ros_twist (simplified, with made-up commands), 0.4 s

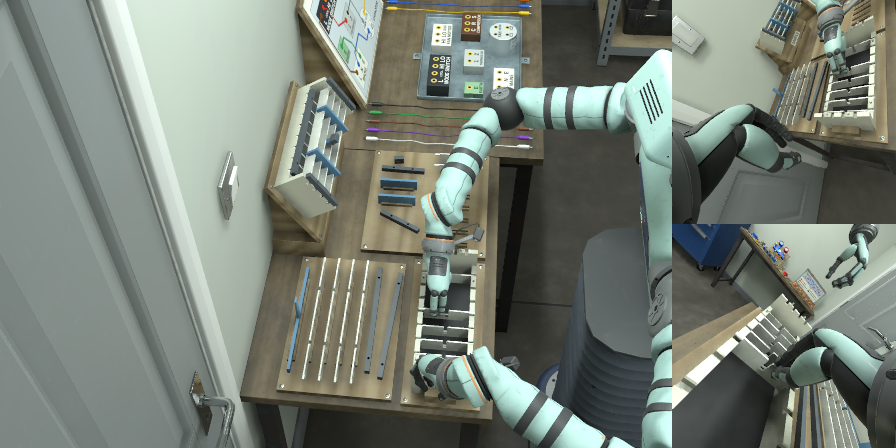R 485 83 44, 1 22 -98, 4 97 22, 0, tips 13 36 104, 18 44 106, 4 45 105. L 478 347 189, 0 0 -100, -77 64 0, 18, tips 13 -24 105, 18 -54 105, 4 -55 105. Base. Camera 462 1104 1523, 13 -63 -76, -99 -14 -6

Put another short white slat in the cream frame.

right_twist: {linear: {x: 0.002, y: -0.001, z: -0.023}, angular: {x: 0.00, y: 0.02, z: 0.00}}
right_gripper: {position: 0.000}
right_thumb: {thumb_x: 0.000, thumb_y: 0.000, thumb_z: 0.000}
right_index: {index_x: 0.000, index_y: 0.000, index_z: 0.000}
right_middle: {middle_x: 0.000, middle_y: 0.000, middle_z: 0.000}
left_twist: {linear: {x: 0.000, y: 0.000, z: 0.000}, angular: {x: 0.00, y: 0.00, z: 0.00}}
left_gripper: {position: 0.018}
left_thumb: {thumb_x: 0.000, thumb_y: 0.000, thumb_z: 0.000}
left_index: {index_x: 0.000, index_y: 0.000, index_z: 0.000}
left_middle: {middle_x: 0.000, middle_y: 0.000, middle_z: 0.000}
cmd_vel: {linear: {x: 0.000, y: 0.000}, angular: {z: 0.000}}
